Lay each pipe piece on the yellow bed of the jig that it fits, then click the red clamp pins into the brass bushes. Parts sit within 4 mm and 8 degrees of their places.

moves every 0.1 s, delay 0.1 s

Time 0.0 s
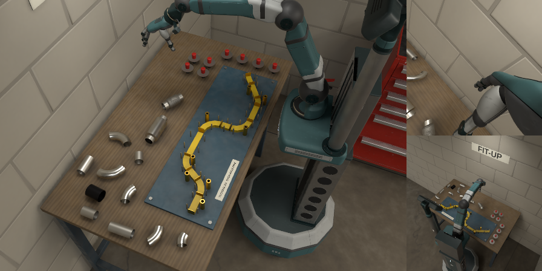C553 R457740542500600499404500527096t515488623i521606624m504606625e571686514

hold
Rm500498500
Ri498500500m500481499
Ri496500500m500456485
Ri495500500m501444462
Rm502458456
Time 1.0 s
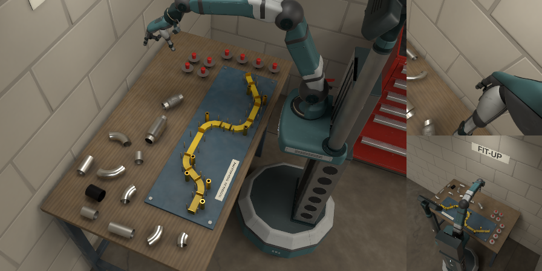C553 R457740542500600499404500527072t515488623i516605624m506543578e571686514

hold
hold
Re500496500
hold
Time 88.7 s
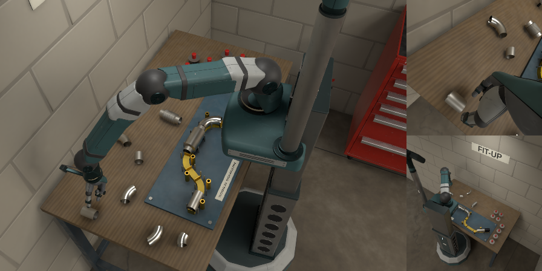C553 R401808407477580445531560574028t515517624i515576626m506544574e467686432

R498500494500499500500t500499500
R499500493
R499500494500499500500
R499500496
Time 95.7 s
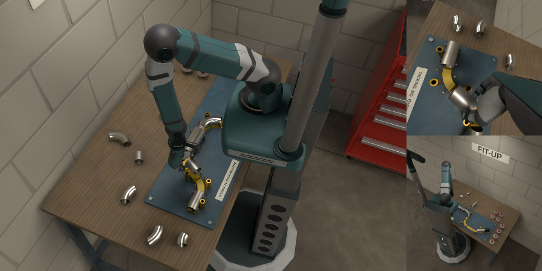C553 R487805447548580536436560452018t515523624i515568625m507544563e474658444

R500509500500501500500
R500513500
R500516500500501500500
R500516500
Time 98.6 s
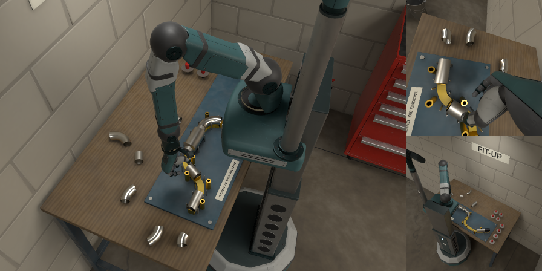C553 R479799432554580526428560465027t515518624i515576625m507543574e480652435

R471500442500525500500
R471500441500527500500
R471500441500528500500
R472500444500528501500
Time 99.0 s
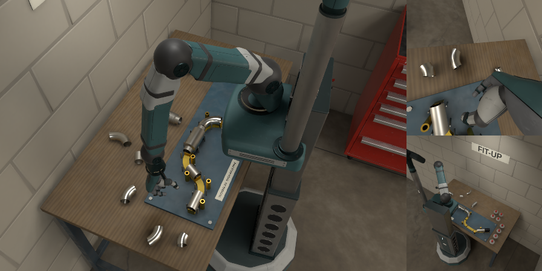C553 R468799406561579505421561494027t515518624i515576625m507543574e483656423

R476502451500525501500
R480505459500522501500
R485510470500516501500
R490515479500511501500
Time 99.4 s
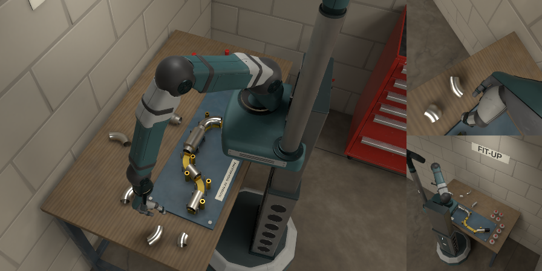C553 R459801388559580487423561518027t515518624i515576625m507543574e484662415

R494518489500506501500
R497517495500503501500
R499512499
R500507500
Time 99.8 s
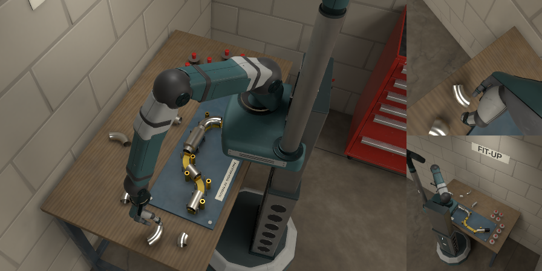C553 R457807385558580483424560523027t515518624i515576625m507543574e482669413

hold
R501501500500500500500
hold
hold
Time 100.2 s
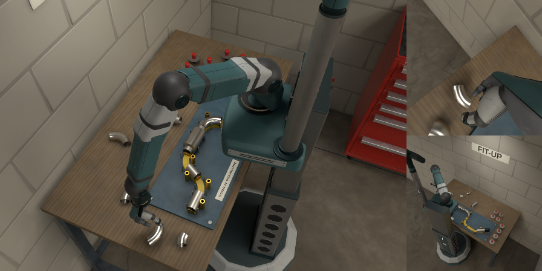C553 R457808385558580483424560523027t515518624i515576625m507543574e482669413

R500499501
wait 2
R500500500
Rt500498500i501501500
R498503501
R496506502
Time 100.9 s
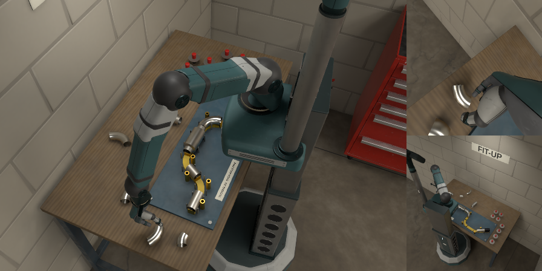C553 R457808385558580483424560523028t515517624i515576625m507543574e481670413

R498512501
R501517500500499500500
R502520500
R501520500
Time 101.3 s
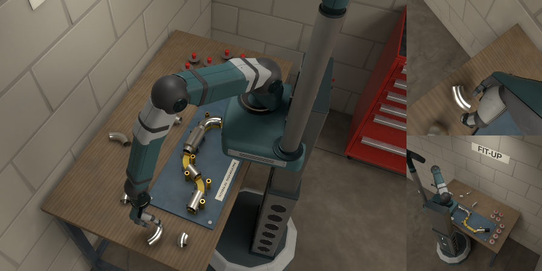C553 R457813385558580483424560523029t515516624i515577625m507543574e480673412

R502518500500499500500
R503515499
R503509499
R502505500
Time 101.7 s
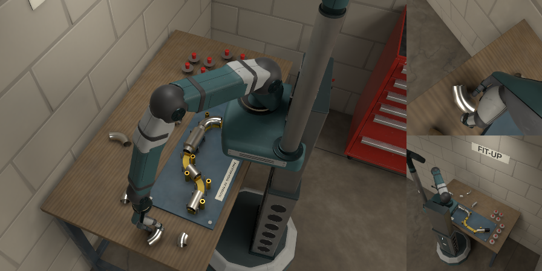C553 R458821385559580484423561522029t515516624i515577625m507543574e479681411

hold
Ri499502501
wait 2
R501502500t500505500i500496500
R501503501500500500500i500495500
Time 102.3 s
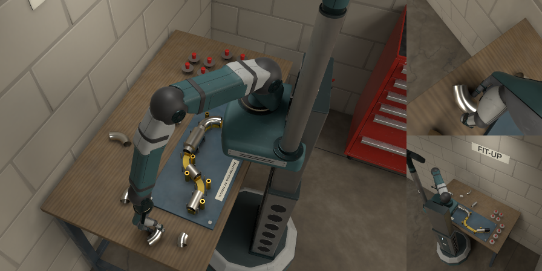C553 R458821385558580484423560521028t515516624i515575626m507543574e479681411

R501504501t500505500i500494500
R501503500t500504500i500495500
Rt500499500i500495500
Rt501509498i501492498m500500499
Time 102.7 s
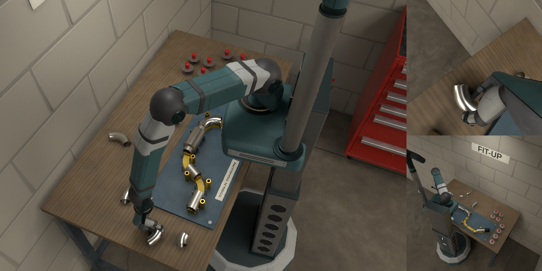C553 R458822385558580484423560521021t515520625i515568625m507543574e479682410

Rt501519496i502484495m500500497
Rt502528492i503477491
Rm500500497
Rt503528492i504477492m500500497
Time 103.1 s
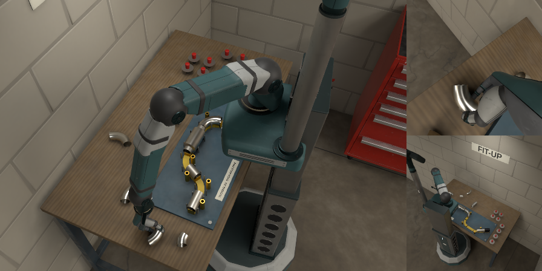C553 R458822385558580484423560521019t515521624i515566625m507544572e479682410

R500497500m500500497
R500492500m500500497
R500481500
R500469501500499500500m500500497
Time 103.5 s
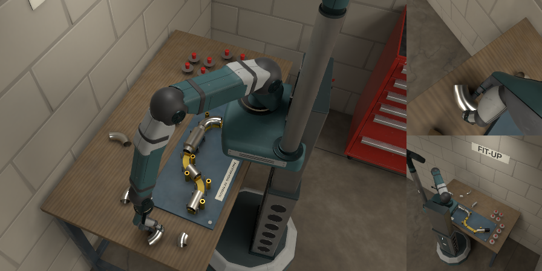C553 R458820385558580484423560521018t515522624i515567625m507544568e479678411

R502460504500498500500
R506458508500496500500i504476491m500500497
R514463517500493500500
R521472527500488500500
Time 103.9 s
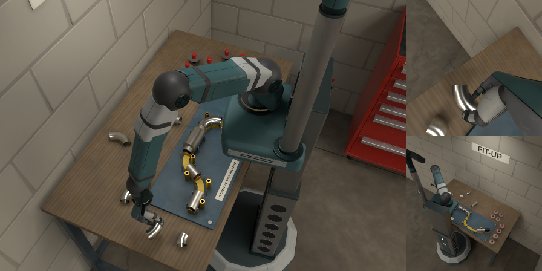C553 R459806386558580485422560519018t515522624i515567625m507544565e482667413

R529484537500484500500m500501498
R535494544500481499500
R540499549501479499500
R541500550500479499500
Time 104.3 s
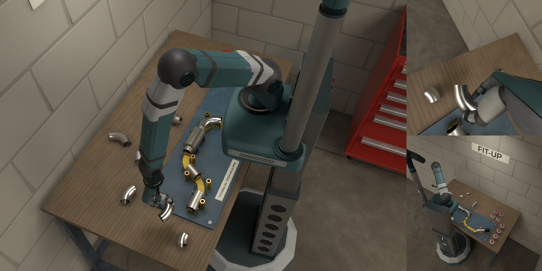C553 R473799404560580500420560499019t515522624i515567625m507545563e485654421

R540500549500480500500
R537500546500482500500
R532501540500485499500
R527503533500488499500
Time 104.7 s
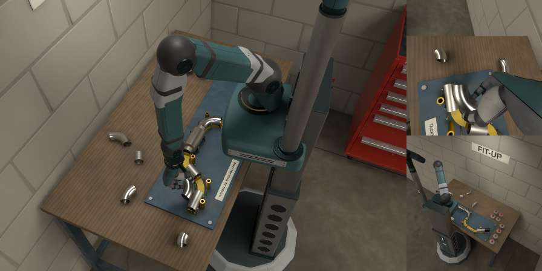C553 R489799424557580516423560478019t515522624i515567625m507545562e484652428

R520507525500492499500
R514510517500495500500t501526492
R507512509
R503511504500499500500
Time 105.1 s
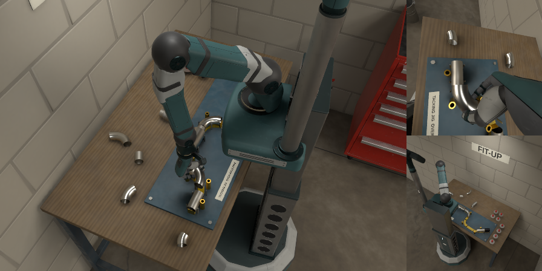C553 R496801433556580522426560470019t515522624i515567625m507545562e480654431

R501507501
R500504500
hold
hold
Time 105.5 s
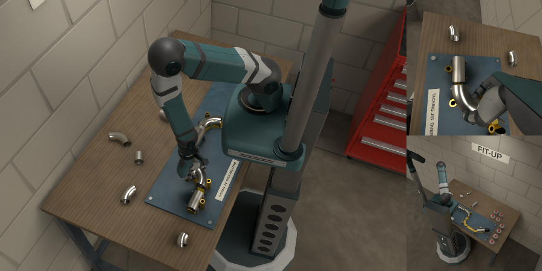C553 R496805434555580523426560469019t514522624i515567625m507545562e478658431

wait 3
R500501500
R499504499
R499509498
R499514498
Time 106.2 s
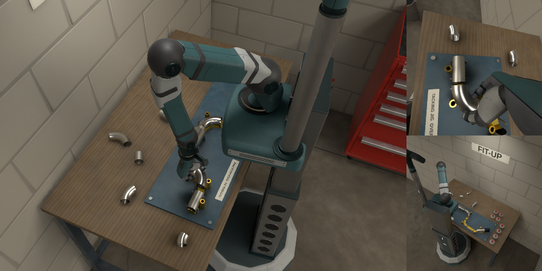C553 R496806434555580523426560470019t514522624i515567625m507545562e478659430

R499516499
R499516500
R499514500
R500512500
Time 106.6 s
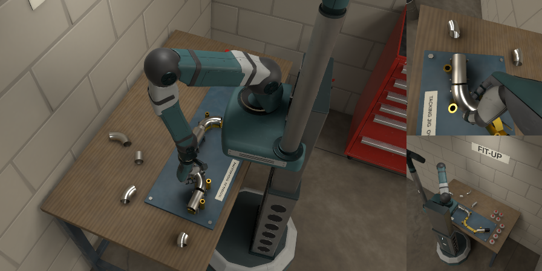C553 R496813433556580523426560470019t514522624i515567625m507545562e474667428

R500507500
R499503500
hold
hold
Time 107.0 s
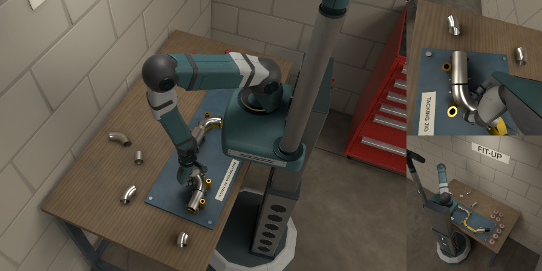C553 R496815433555580523426560469019t514522624i515567625m507545562e473669428

hold
Rt501513497i502487496
R500500500t501500500i500499500
Rt500498500i500502500
Rt500496500i500504500
Rt500495500i500508500m500499503
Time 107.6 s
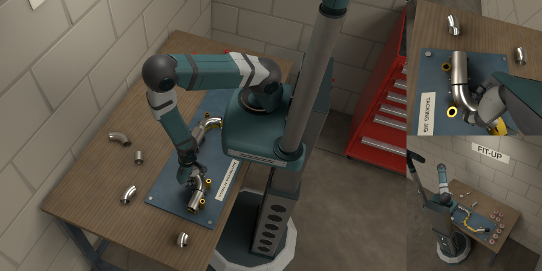C553 R495815433555580523426560469022t514520624i515569625m507545562e473669428

Rt501496500m500499506
R500500500t501499500m499500507
Rt501501500m499500506
Rm500500506
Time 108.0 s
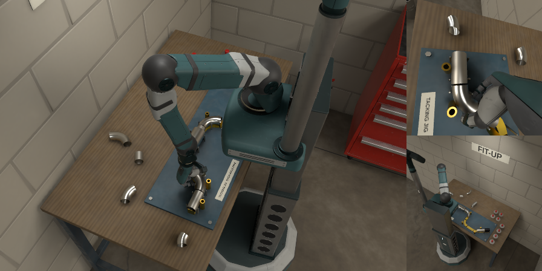C553 R495815433555580523426560469029t515516624i515576625m506544569e473669428

R499500499t500501500
Rm500500503
hold
hold
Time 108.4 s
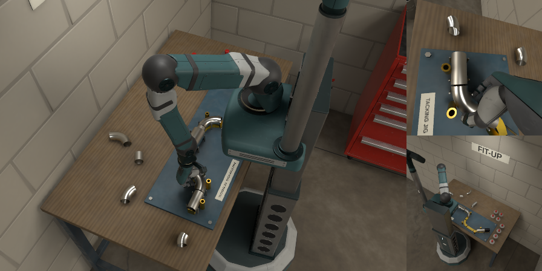C553 R495815433555580523426560469028t515517624i515576625m506543574e473669428

R500497500
R500491500
R500480500
R499470501
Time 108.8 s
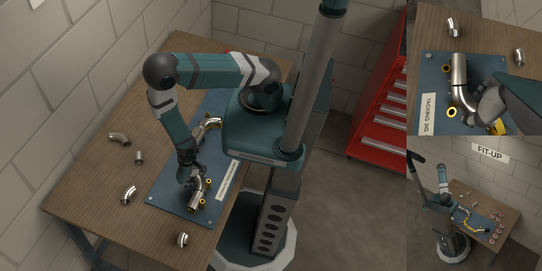C553 R495811433555580523426560469028t515517624i515576625m506543574e475665429

R495466501500503500500
R489469501500507499500
R475480501500515499500
R461490501500522500500
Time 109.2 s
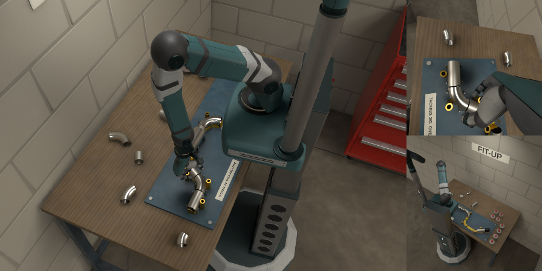C553 R492800433557580519424560475028t515517624i515576625m506543574e480654432

R448497502500529500500
R439499502500533500500
R434500502500535500500
R433500502500534500500
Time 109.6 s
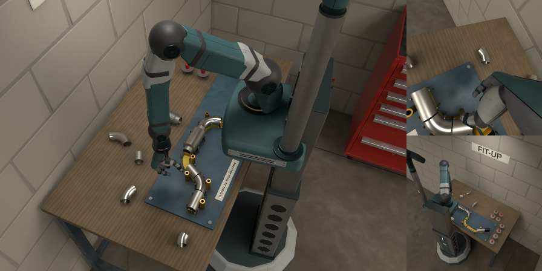C553 R466799433559580490421560514028t515517624i515576625m506543574e477653442

R435501501500532500500
R438501501500530501500
R446502501500526501500
R455504501500521501500
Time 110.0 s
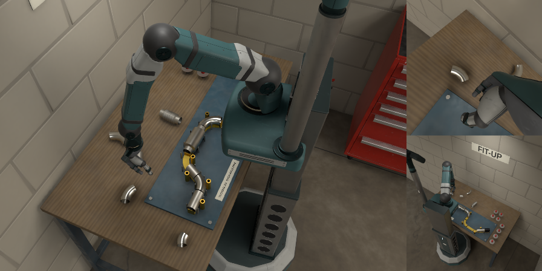C553 R441799432550580466434560545028t515517624i515576625m506543574e473660446

R467510500500515501500
R477516500500510500500
R487518500500506500500
R494517500
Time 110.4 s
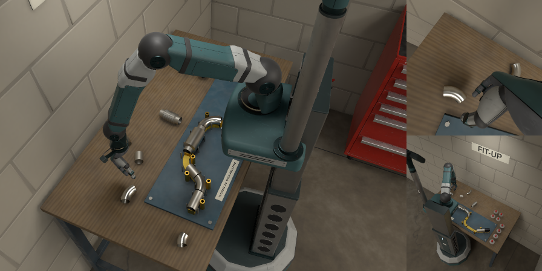C553 R430805432544580458443561556028t515517624i515576625m506543574e468668447

R499512500500501501500
R501507500
R500502500
hold
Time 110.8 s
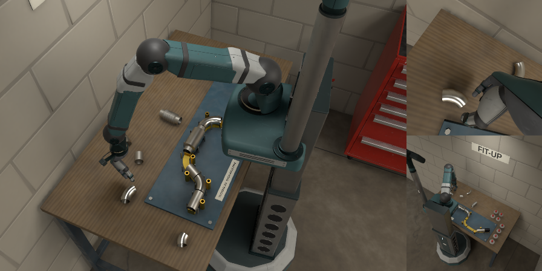C553 R429808432543580458443560556028t515517624i515576625m506543574e467671447

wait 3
R500500499t500499500i500501500
R500500498
R499500496500501500500
R498500493
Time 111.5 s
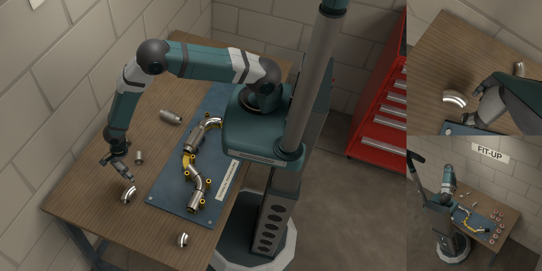C553 R429808431543580458443560556029t515517624i515577625m506544574e467671446

R498500492500501500500
R498500493500501500500
R499500496
R499500498
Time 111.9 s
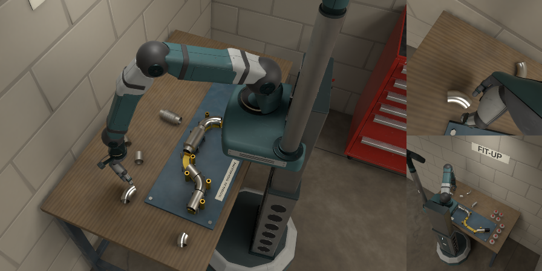C553 R428808428542580457444560557029t515517624i515577625m506544574e467672444

hold
hold
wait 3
R499502501
R498506502
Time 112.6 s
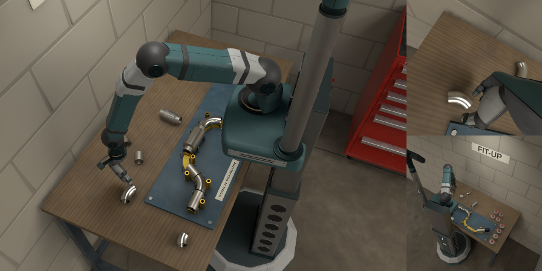C553 R428808428542580457444560557029t515517624i515577625m506544574e467672444

R499512502500498500500
R500517500500496500500
R501520498500496500500
R501520498
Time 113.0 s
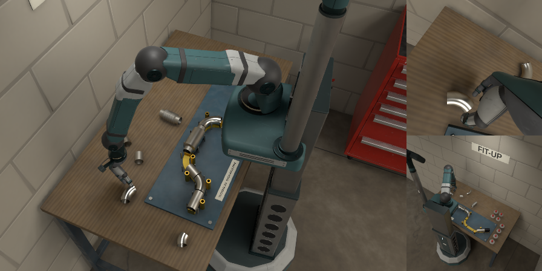C553 R428815428544580459442560555029t515517624i515577625m506544574e466678444

R502518498
R503515498
R502509499
R501505499
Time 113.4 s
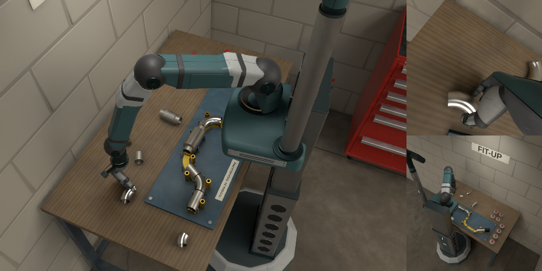C553 R429821428544580459442560554029t515516624i515577625m506544574e465682443

R500501500500499500500
hold
R500501500500500500500
Ri500502500
Rt500505500i500496500
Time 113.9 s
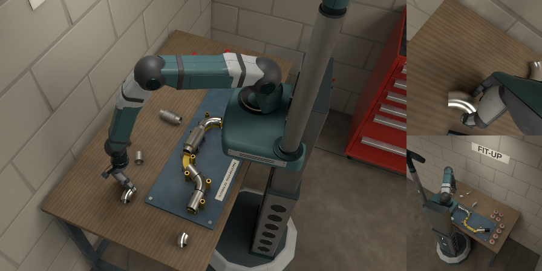C553 R429821428544580459441560554028t515516624i515575625m506544574e464683443

R500502500
R500503500
R500502500t500504500i500496500
R501502500i500496500
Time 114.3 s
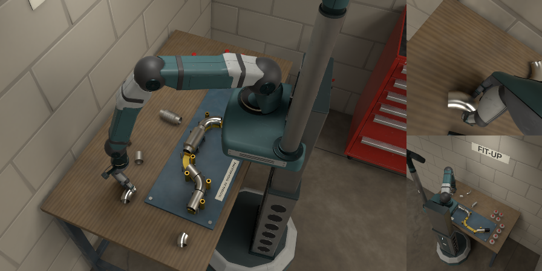C553 R428822428544580459441560554022t515521624i515571625m506543574e464684443

Rt500498500
Rt501503500i501497500
Rt501514497i502489497m500500498
Rt502525494i503480494m500500497
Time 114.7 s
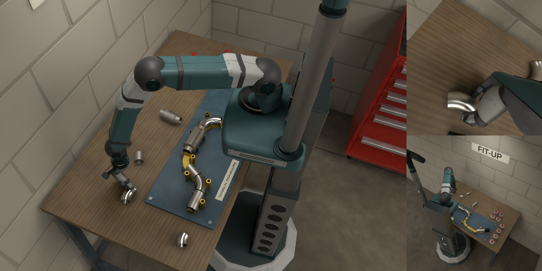C553 R429822428544580459441560554020t515521624i516568625m506543574e464684443

R500501500t502527492i503478492m500500497
R500500500t502527492i503477492m500500497
R500498500m500500497
R500493500m500500497
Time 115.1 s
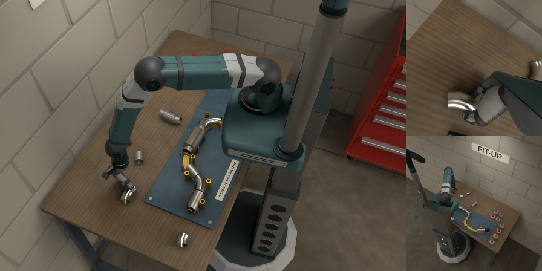C553 R429822428545580459441560554018t515523624i516567625m506544570e464684443

R500480500m500500497
R500468501
R504460503500498500500m500500497
R509458506500496500500
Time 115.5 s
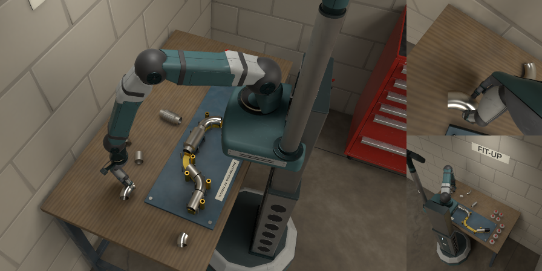C553 R429811428545580460441560554018t515523624i516568625m506544566e467674444

R518463512500493500500m500500497
R528472519500489500500
R540485527500485499500
R547494532500482499500t503526492m500501499
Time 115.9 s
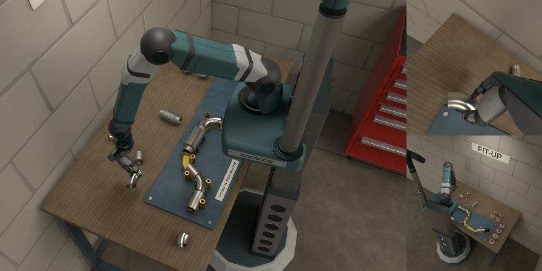C553 R438799434548580465434560546018t515523624i516568625m506544564e471662447

R552499535500481499500
R554499536500481500500
R553500536500482500500
R550500534500484499500
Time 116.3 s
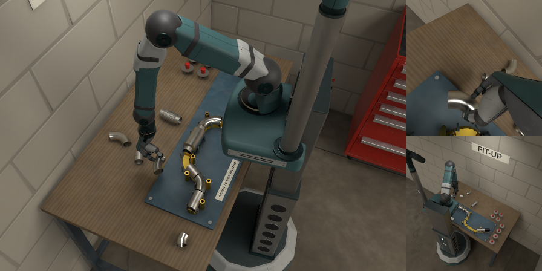C553 R463799451556580481424559525018t515523624i516568625m506545563e476653457

R544501529500487499500
R536503524500490499500
R526507518500494500500
R518510512500496500500
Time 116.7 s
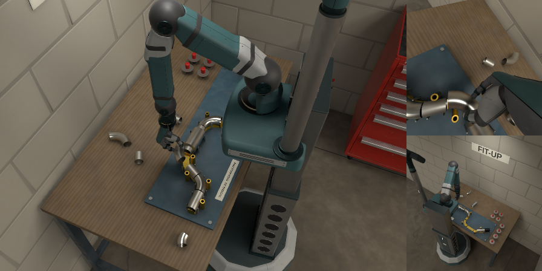C553 R478800461559580490421560514018t515523624i516568625m506545563e476653466

R510512506
R505511503500499499500
R501508501
hold
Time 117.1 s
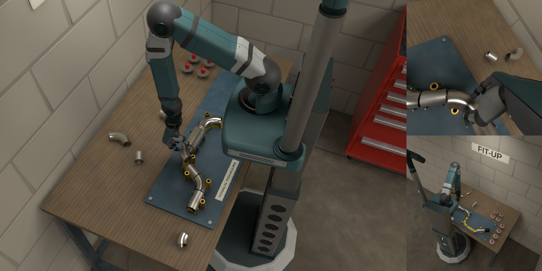C553 R481804463560580491421560512018t515523624i516568625m506545563e474657468

R500501500
hold
R500500500
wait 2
R500502499
R500505499
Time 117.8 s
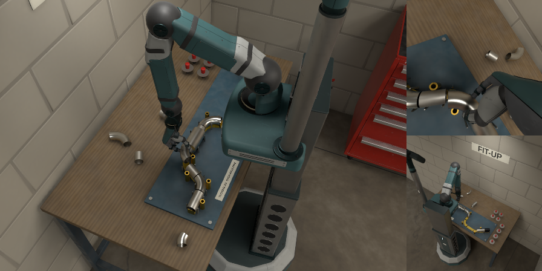C553 R481805463560580491421560512018t515523624i516568625m506545563e473658468

R501509498
R501513497
R501516497
R500516499
